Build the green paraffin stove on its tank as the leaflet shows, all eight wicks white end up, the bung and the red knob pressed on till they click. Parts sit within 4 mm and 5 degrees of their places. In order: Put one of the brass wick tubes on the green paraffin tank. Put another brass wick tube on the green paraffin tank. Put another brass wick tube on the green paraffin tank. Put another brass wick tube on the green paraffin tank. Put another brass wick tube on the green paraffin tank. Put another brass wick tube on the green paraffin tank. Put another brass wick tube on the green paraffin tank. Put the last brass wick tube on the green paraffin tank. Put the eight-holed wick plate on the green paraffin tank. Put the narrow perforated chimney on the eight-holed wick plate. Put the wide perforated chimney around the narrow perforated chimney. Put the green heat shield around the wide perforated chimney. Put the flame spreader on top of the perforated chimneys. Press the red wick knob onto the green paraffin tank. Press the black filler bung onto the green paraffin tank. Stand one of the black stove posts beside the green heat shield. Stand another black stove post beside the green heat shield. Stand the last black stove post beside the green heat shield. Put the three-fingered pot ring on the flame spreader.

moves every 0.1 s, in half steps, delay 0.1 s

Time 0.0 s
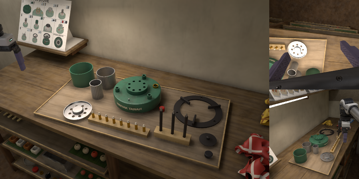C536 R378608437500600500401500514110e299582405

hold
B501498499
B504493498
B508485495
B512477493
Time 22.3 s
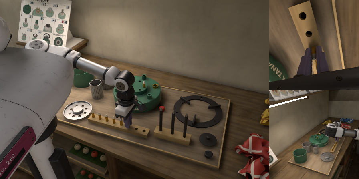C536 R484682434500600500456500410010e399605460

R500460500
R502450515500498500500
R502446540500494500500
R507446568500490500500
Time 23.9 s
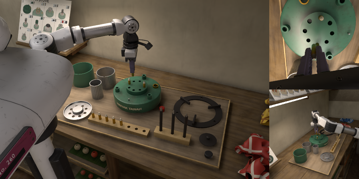C536 R490653496500600499493499400010e408600459

R501548513
R501534502
R502518499
hold
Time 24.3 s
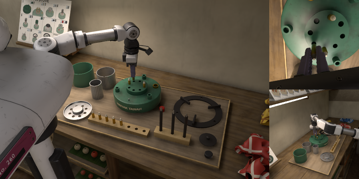C536 R490661498500600500494500400010e408604461

hold
hold
R500504500
R502506499
R502512499
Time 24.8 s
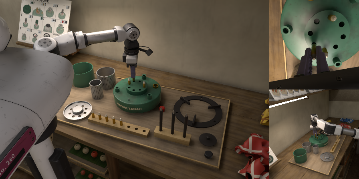C536 R490661498500600500494500400010e408604461

R500516500
R500524500
R500528500
R500524500
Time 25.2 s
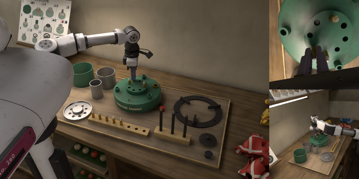C536 R490666498500600500494500400010e408606461

R500514500
hold
hold
R499502498500500500510
R499502498500500500509
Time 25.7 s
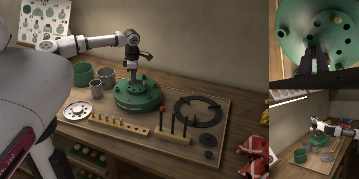C536 R490668498500600500494500400010e407607461

hold
hold
hold
hold
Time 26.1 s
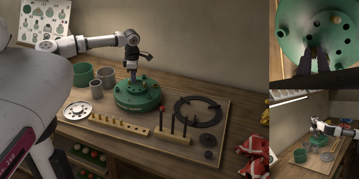C536 R490668498500600500494500400020e407607461

R500498500
R501488502
R501474502
R500458500
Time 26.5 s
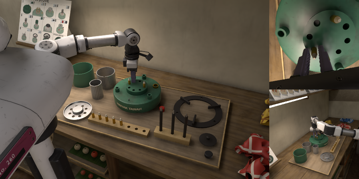C536 R490666498500600500494500400019e408606461

R499446498
R495448484
R492460466500504500500
R485478437500512500500
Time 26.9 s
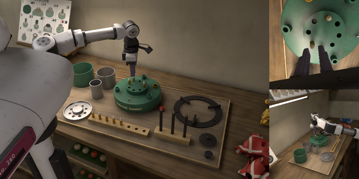C536 R490657496500600500493500400019e407602460

R480498417500516500500
R477514405500518500500
R478522402498520501500
R477526400497520499500
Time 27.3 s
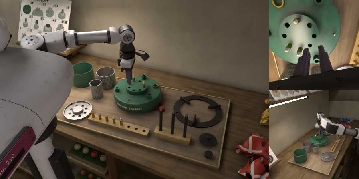C536 R485657476500600501480501402019e396598457

R477526400497520499500
R477526400497520499500
R478526402498520501500
R476528403500520500500
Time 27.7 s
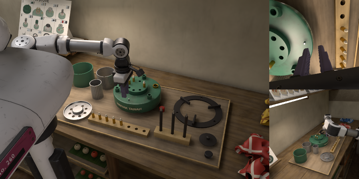C536 R481662458500600500468500405019e391598456

R478530406499518498500
R482534420497514499500
R487542441498510501500
R494554466
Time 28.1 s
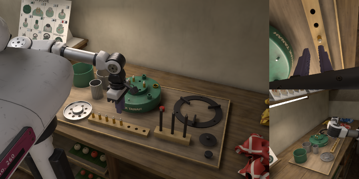C536 R476670439500600500456500410019e387600455

R497564488
R499558498
R500544500
R500524500
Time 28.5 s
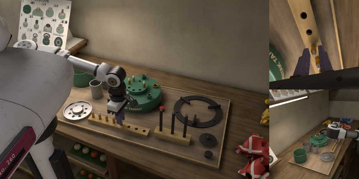C536 R476682438500600500456500410019e389605457

R500510500
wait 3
R500500500500500500481
hold
hold
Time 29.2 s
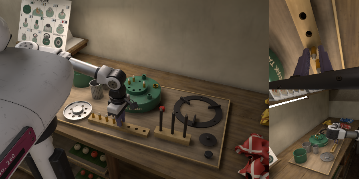C536 R476683438500600500456500410019e389605457

hold
hold
hold
R500496500
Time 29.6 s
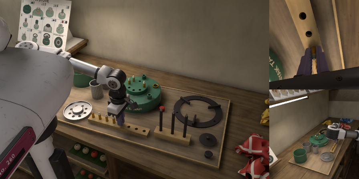C536 R476683438500600500456500410010e389605457

R500488500
R500476500
R500462500
R503452512500502500500
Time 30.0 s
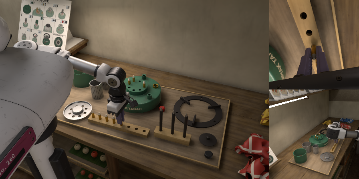C536 R476680438500600500456500410010e389604457

R506448534500506500500
R510452557500510500500
R514456575500514500500
R516460588500516500500
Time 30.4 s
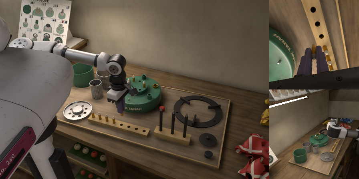C536 R478668448500600500450500414010e387601455

R518462591500518500500
R518462591500518500500
R516462592501518502500
R515466590503518501500
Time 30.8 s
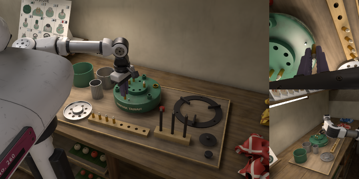C536 R481661465500600499440499420010e390601456

R516470588502516499500
R515480577502512499500
R512496560501508502500
R508514537
